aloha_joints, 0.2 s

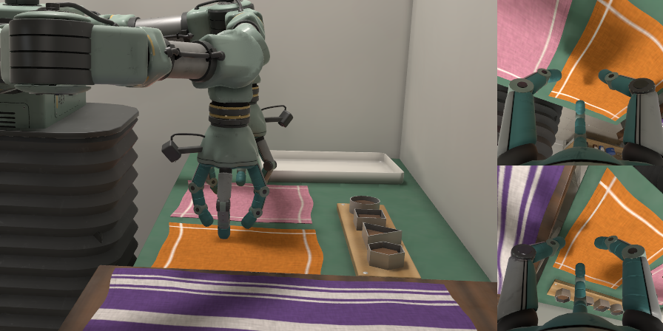R joints 106 60 -106 115 -116 102 112, 435 -319 93, 0 0 -100, 2 100 0, 52, tips 0 -34 147, 29 17 147, -29 17 147. L joints 99 -2 -98 88 -111 99 27, 441 -103 92, 0 0 -100, 86 -52 0, 64, tips 0 40 146, 35 -20 146, -35 -20 146. Torso joints 284. Base. Camera 503 -1335 433, -4 97 -24, 100 5 3
[1.729, -0.037, -1.705, 1.533, -1.945, 1.732, 0.477, 0.45, 0.000, 0.040, 0.146, 0.035, -0.020, 0.146, -0.035, -0.020, 0.146, 1.843, 1.055, -1.855, 2.004, -2.020, 1.774, 1.962, 0.36, 0.000, -0.034, 0.147, 0.029, 0.017, 0.147, -0.029, 0.017, 0.147, 0.284, 0.000, 0.000, 0.000]

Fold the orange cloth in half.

[1.663, -0.033, -1.741, 1.542, -1.989, 1.682, 0.512, 0.39, 0.000, 0.036, 0.146, 0.031, -0.018, 0.146, -0.031, -0.018, 0.146, 1.749, 1.046, -1.860, 2.002, -2.059, 1.691, 2.014, 0.37, 0.000, -0.034, 0.147, 0.029, 0.017, 0.147, -0.029, 0.017, 0.147, 0.284, 0.000, 0.000, 0.000]
